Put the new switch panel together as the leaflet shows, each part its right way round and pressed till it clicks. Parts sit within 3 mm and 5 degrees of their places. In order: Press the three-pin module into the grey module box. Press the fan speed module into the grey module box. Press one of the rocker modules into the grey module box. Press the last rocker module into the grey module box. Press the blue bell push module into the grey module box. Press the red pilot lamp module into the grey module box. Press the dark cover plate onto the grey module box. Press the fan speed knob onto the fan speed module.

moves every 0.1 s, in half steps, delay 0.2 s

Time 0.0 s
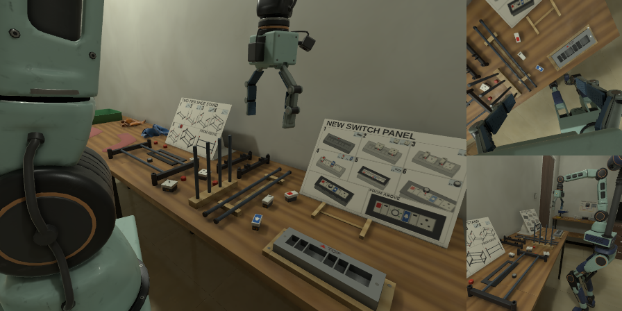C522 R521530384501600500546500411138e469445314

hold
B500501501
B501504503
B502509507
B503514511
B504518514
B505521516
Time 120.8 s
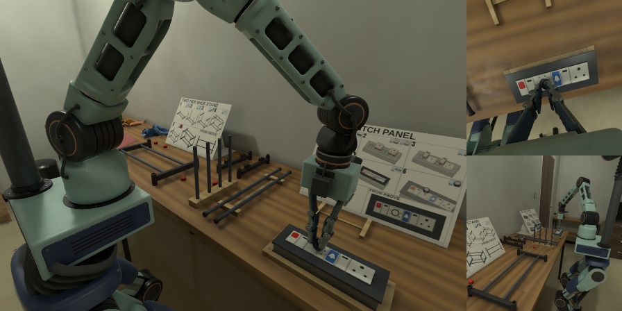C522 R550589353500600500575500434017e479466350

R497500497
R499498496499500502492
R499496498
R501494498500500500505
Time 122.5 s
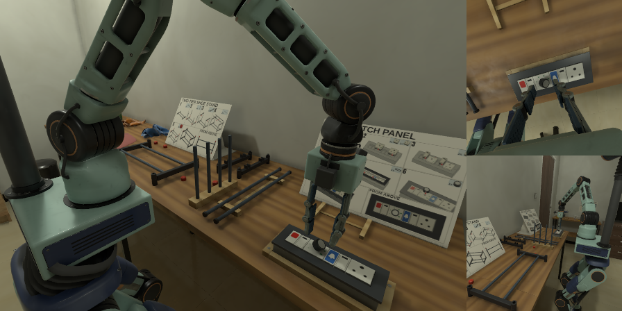C522 R551585353499600500574501433044e478465351

R505504496498550521500
R507504494499562527500
R509506494500570531500e554558494
R507506494498570532497
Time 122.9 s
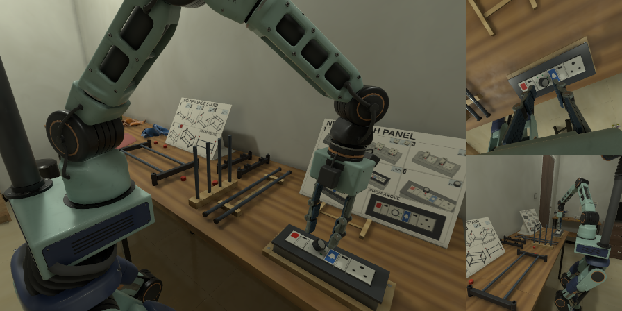C522 R552585353488599501552508415044e486472352

R507506494498570532500
R509506495498570530500
R509506494498572530500
R509506494500570529500
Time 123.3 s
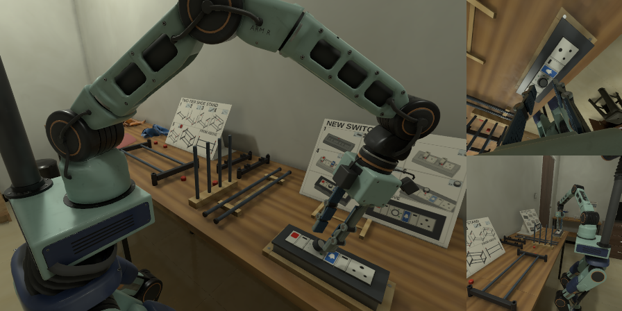C522 R553586351468594513498513401041e497486350

R509504494500566529500
R507504494499562527500
R505504496499548521500
R503502497500532515500
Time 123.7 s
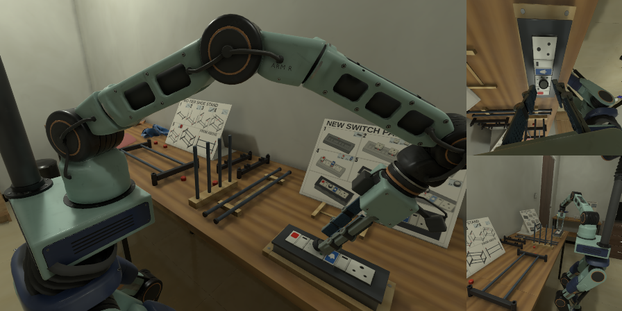C522 R555587350459586531446505416041e502499346

R503502497500516506500
R502502499501506502500
hold
hold
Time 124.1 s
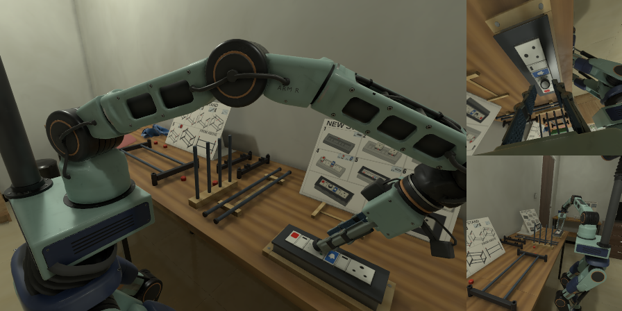C522 R556588349459582540430499429041e503503343

R493510504500500500497
R486522508502500499495
R482524511
R486522510
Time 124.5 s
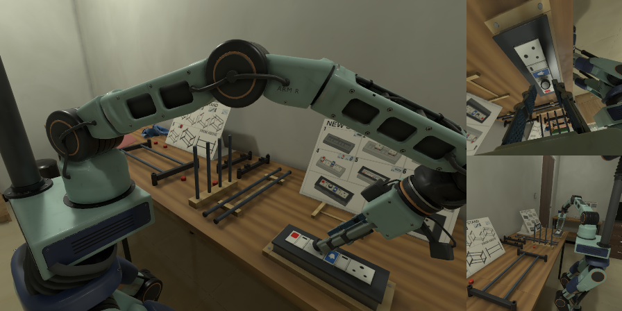C522 R554590350459582541429500429036e503502343

R493512506
R499504502
R500500500
hold
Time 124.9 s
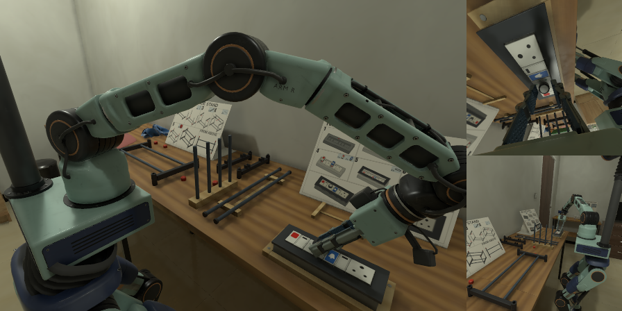C522 R552593352459582541429500429036e502501344

R500500500501500502478
hold
hold
hold
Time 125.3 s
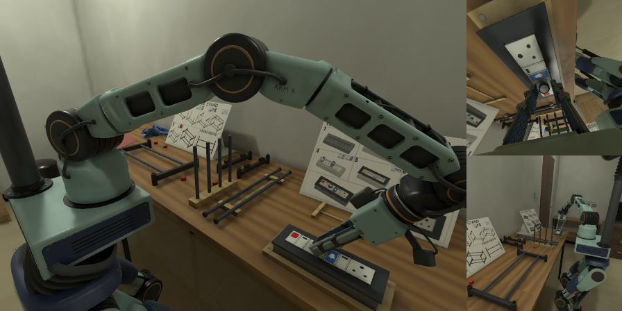C522 R552593352459581541429500429025e503501344

hold
hold
hold
R499498498
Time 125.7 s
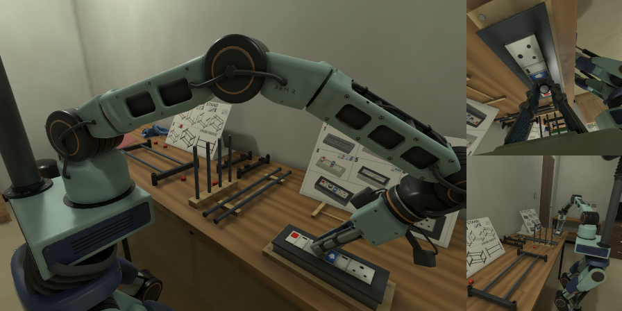C522 R552593352459581541429500429024e503501344

R499494498
R500492500
R500492500499500498500
R500494500494500493500
R499494502486500487500
